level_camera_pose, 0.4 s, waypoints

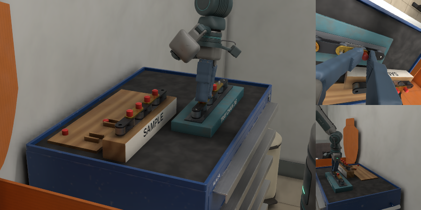R 121 483 1243, -10 96 -26, -36 -28 -89, 14. Base. Camera 558, 0 38 93, 100 -1 0
R530621561490596474464472411014 B500500500

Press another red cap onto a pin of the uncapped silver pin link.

R530624561490596474463472411000
